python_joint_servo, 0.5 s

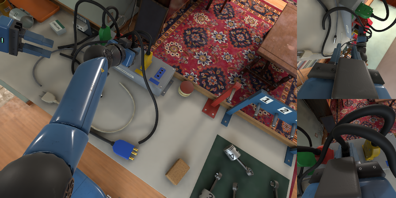R joints -29 40 39 -40 -33 50, 754 70 977, 82 5 -57, 6 -100 0, 22. L joints 30 5 96 63 -88 28, 535 254 1023, 55 -71 -44, 46 -18 87, 34. Torso joints 789. Camera 392 -179 1485, 40 14 -90, 58 -80 13
right.servo_j([-0.507, 0.698, 0.679, -0.697, -0.580, 0.875])
right.gripper.move(0.022)
left.servo_j([0.531, 0.093, 1.671, 1.094, -1.542, 0.488])
left.gripper.move(0.034)
torso.move(0.789)

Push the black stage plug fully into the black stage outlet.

right.servo_j([-0.512, 0.651, 0.785, -0.671, -0.624, 0.829])
right.gripper.move(0.008)
left.servo_j([0.530, 0.089, 1.678, 1.094, -1.544, 0.490])
